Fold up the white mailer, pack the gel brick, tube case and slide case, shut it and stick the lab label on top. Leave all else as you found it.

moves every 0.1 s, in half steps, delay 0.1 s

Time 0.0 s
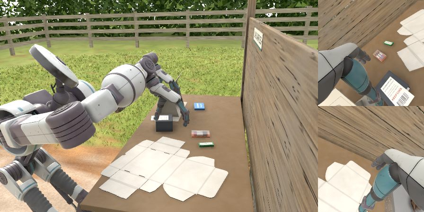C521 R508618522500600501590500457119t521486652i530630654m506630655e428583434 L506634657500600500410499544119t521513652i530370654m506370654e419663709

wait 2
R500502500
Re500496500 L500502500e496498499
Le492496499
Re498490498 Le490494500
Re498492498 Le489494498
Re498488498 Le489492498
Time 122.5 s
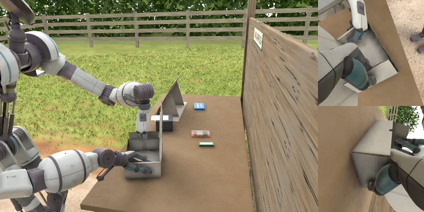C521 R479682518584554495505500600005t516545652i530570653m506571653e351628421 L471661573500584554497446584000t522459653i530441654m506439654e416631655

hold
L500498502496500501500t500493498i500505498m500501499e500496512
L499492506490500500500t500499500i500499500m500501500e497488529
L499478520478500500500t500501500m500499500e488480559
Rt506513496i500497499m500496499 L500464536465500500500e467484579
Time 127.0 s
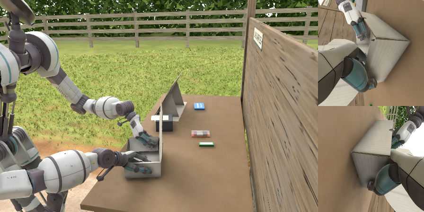C521 R479682518584553495506500600005t517546652i530571653m506571654e351629421 L483676579576565501498501600025t521465653i530416655m506425655e361653679

L499506504500500478500t501490498i500507499m500504498
L501504506t502477493i500515496m501507495
L503502504501500496500t503468488i499522493m501511494
L503502504t503474490i499517494
Lt502482494i500513497m500509497
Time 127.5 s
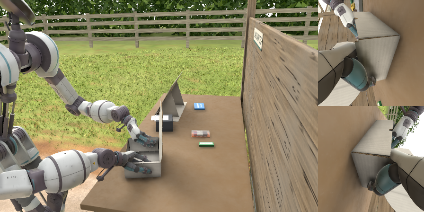C521 R479682518584553495505500600005t517546652i530571653m506571654e351628421 L483676580585552501498502600012t522457651i530421654m506428654e353654679

Lt502484495i500511497
L502504500t502482494i500512496
L502512502t503478492i500514495m501510495
L502518500t503475490i500516494
L502524500t504474490i499517494m501511495
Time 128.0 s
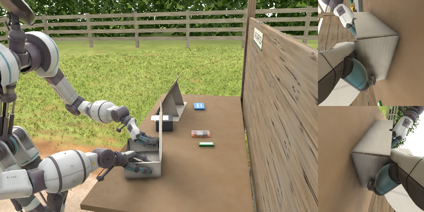C521 R479682518584553496505500600005t518546652i530571653m506572654e351628421 L483677580586551501498502600011t521457651i530422653m506428654e353654680

L502530498m500511495
L501534496i500515495
L503536493
L503536491
L503536491
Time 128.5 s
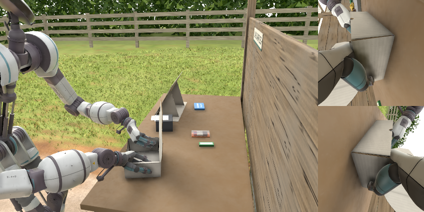C521 R479682518584553495505500600005t517546652i530571653m506572654e352628421 L483679580586550501498502600006t516456651i530429652m505430653e352655679

L503538493
L503538493t509474490m501507497
L503538493
L503540493
L503540493
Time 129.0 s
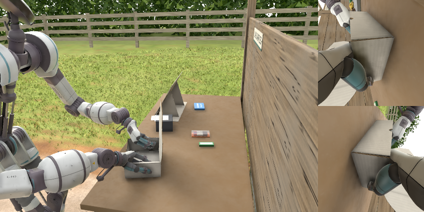C521 R479682518584553495505500600005t517546652i530571653m506572654e352628421 L483680580584554502497501600004t513456651i530432651m506432653e353655678

L503540493
hold
hold
hold
hold
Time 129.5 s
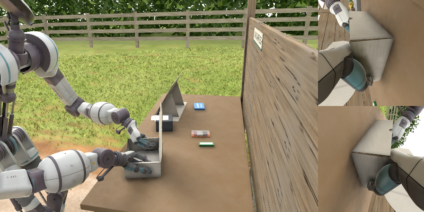C521 R479682518584553495505500600005t517546652i530571653m506572654e352628421 L482681580584555503496501600004t512456651i530433650m506432653e353655678

R504522497t503507498i500498499m500497499 Lt508484495i500504498m500504498
R502528498t501501500i500499500m500499500 L505532493t501497500i500501500m500501500
R502530498t500499500i500501500m500501500 L505530493t500501500i500499500m500499500
R504530497 L505526495
Rt501500500i500502500m500501500 L506522497t501499499i500498500m500498500
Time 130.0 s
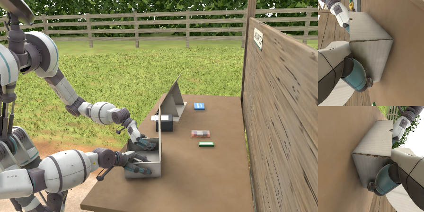C521 R479683518583555495506500600008t517544652i530572653m506572654e352628421 L482682579583556501497501600008t510460651i530432650m506432653e354655678

R505518495t501500500m500502500 L506516499i500498500m500498500
R506510497t501496500i500504500m500504500 L506508499t502501499i500495500m500496500
R506498497t502490500i500509501m500509500 L506498499t506506501i500488503m500488501
R504486497t503488500i500513501m500511500 L506486499t510511502i500483504m500485502
R504474497501498492500t503487500i500515501m500512500 L504472499501500492500t509513502i500481503m500484501e491504493
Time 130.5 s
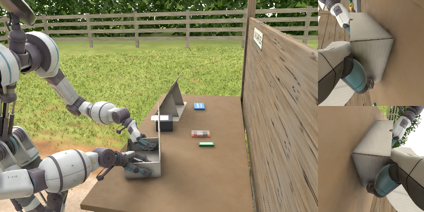C521 R479682518583555495506501600022t519537653i530579654m506580654e352628421 L483681579583555501498501600022t515465651i530423652m506422653e354655679

R500454498502496510500t502488501i500514501m500511500e519462483 L494450501500500510500t504512501i500483501m500487500
R498434498501496528500t501488500i500513500m500511500e550430469 L485432505499500531500t501511500i500485500m500488500
R497420496499494545500t500489500i500511500m500511500e570412470 L483412509498498545500t500510500i500487500m500489500
R493416497501494553500t500489500i500511500m500511500 L477412510497498555500t500511500i500488500m500489500
R482404487505502552500t500489500i500511500m500511500 L473398519495492554500t500511500i500489500m500489500
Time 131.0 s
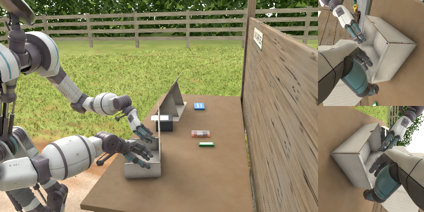C521 R479667518572569498502501600060t521519653i530600654m506598654e359617416 L480665580571570501497501600064t521483653i530397654m506401654e361651681

R463400474508514547500t500491500i500508500m500509500 L463392533492484550500i500494500
R443400461511528541500 L452386543489474544500i500498500
R433400453512536536500i499500500 L450382549489470540500i500501500
R430404449514540532500 L448382553488468539500i500502500e532468519
R432404449514540532500i500498500 L451384555488466539500i500503500
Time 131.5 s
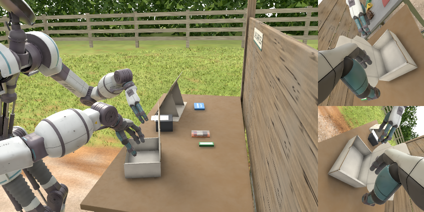C521 R466642510544590495522495597080t521508653i530610654m505608654e362601408 L468638590540592504479505598081t521492653i530389654m506392654e376641686

R434406448512542533500i500499500 L453386555488466539500
R434404446512542533500e455426461 L454386554488468539500
R432406447512540533500 L456394552490470536500
R434406446511540531500 L459408546491474532500
R439416452511536529500 L469430534494480525500
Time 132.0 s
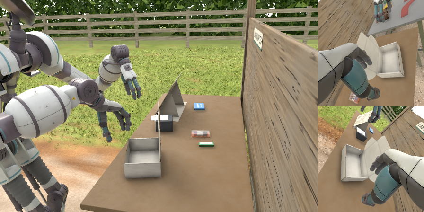C521 R450621498520598495552494585080t521508653i530608654m505608654e350584398 L457613602513599502454504589080t521492653i530392654m506392654e385631692

R448428456508532525500 L480452524497486519500e516460524
R460446466505524519500 L490476512500492510500e508470521
R474460478505518515500
R486482490 L498502500
hold
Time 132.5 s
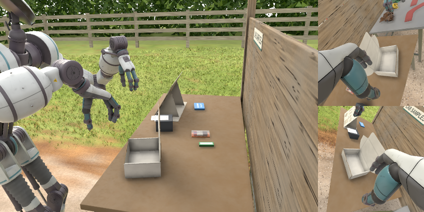C521 R437604489501600500573499569080t521508653i530608654m506608654e339572393 L451602608500600500444500583080t521492653i530392654m506392654e388623696

hold
R500502498
hold
hold
B500501500
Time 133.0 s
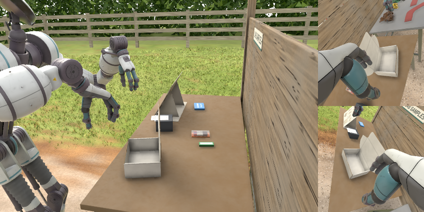C521 R437603489500600500573500568080t521508653i530608654m506608654e339571393 L451602608500600501444500583080t521492653i530392654m506392654e388623696

B500503500
B501505499
B501506499
B501507499
B501509499
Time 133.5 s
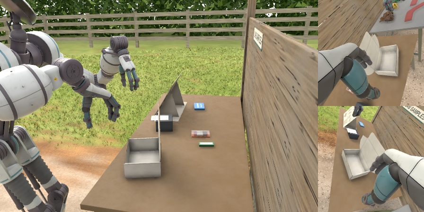C521 R437603490500600500573500568080t521508653i530608654m506608654e339571394 L452602609500600501444500583080t521492653i530392654m506392654e389623698

B502510499
B502512499
B502513499
B502515498
R500500502 B502516498
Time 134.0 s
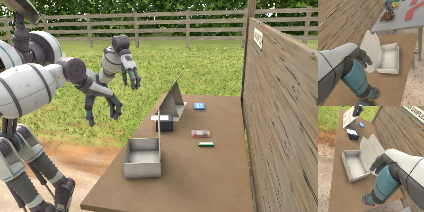C521 R439603495500600500573500568080t521508653i530608654m506608654e340571400 L454602614500600501445499583080t521492653i530392654m506392654e391623703

B502518498
B503519498
B503520497
B503522497
B503523497
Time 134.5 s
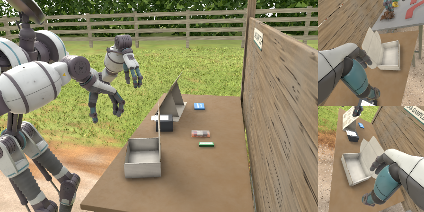C521 R441603503500600500574500567080t521508653i530608654m506608654e341571408 L457602622500600501445500584080t521492653i530392654m506392654e394623711

B503525497
B504526497
B504527497
B504528497
B504529497
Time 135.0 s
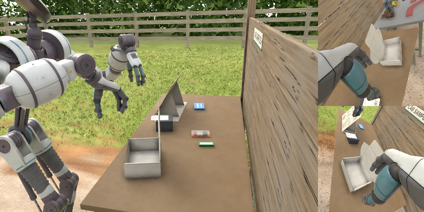C521 R443603515500600500575500567080t521508653i530608654m506608654e342571420 L460602633500600501446500584080t521492653i530392654m506392654e399623722

B504530497
B505531496
B505533496
B505534496
B505535496
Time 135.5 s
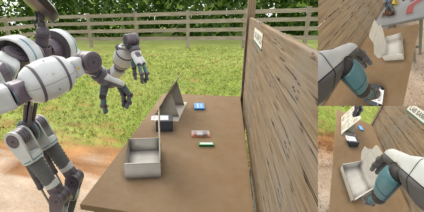C521 R447603528500600500575500566080t521508653i530608654m506608654e345571435 L465602646500600501447499585080t521492653i530392654m506392654e405623736

B505535496
B505536496
B505537496
B505539495
B506539495
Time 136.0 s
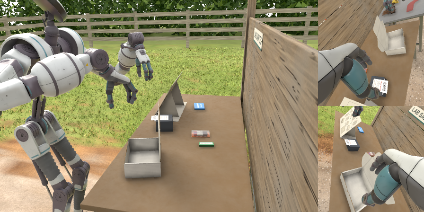C521 R451603544500600500576500565080t521508653i530608654m506608654e348571452 L471602662500600501449499586080t521492653i530392654m506392654e412623752

B506540495
B506540496
B506541495
B506542495
B506543495
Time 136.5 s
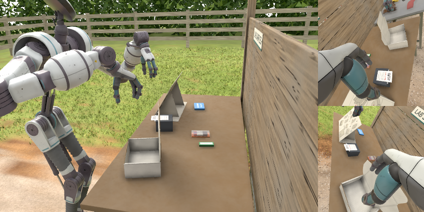C521 R456603561500600500577500563080t521508653i530608654m506608654e351571471 L479602679500600501450499587080t521492653i530392654m506392654e421623770

B506543495
B506543495
B506543495
B506544495
B506544495
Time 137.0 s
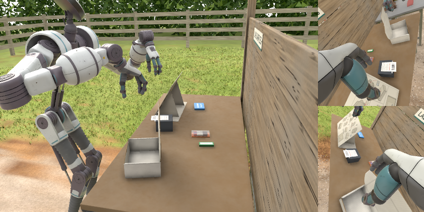C521 R462603580500600500579500562080t521508653i530608654m506608654e355571491 L486602697500600501452499588080t521492653i530392654m506392654e430623789

B506545495
B507545495
B507545494
B507544494
B506545495
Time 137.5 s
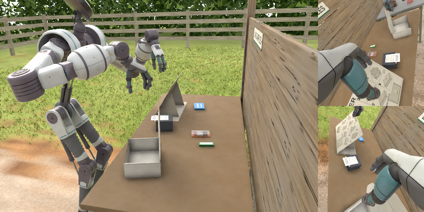C521 R468603598500600500580500561080t521508653i530608654m506608654e360571512 L494602714500600501453500588080t521492653i530392654m506392654e440623809

B506545495
B506545495
L500500502 B507544495
B507545495
B506545495
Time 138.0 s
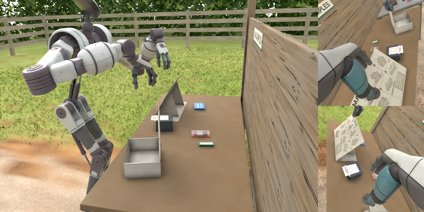C521 R475603619500600500581500559080t521508653i530608654m506608654e365571533 L504602735500600501455500589080t521492653i530392654m506392654e451623829

B506544495
B506543495
B506543495
B506543495
B506543495
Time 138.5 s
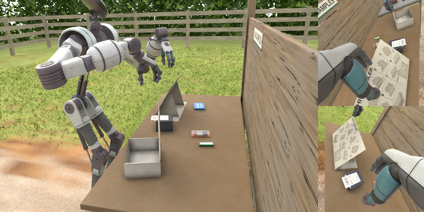C521 R482603637500600500582500558080t521508653i530608654m506608654e370571554 L512602753500600501456500590080t521492653i530392654m506392654e461623848

B506542495
B506541495
B506541495
B506540495
B506539495
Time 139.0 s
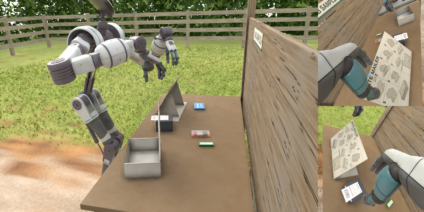C521 R488603655500600500583500556080t521508653i530608654m506608654e376571574 L521602770500600501458499591080t521492653i530392654m506392654e472623866

B506538495
B505538496
B505537496
B505536496
B505535496
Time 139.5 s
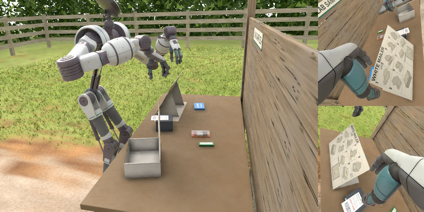C521 R494603669500600500584500555080t521508653i530608654m506608654e381571591 L529602784500600501459499591080t521492653i530392654m506392654e482623882

B505535496
B505534496
B505532496
B504531496
B504530497
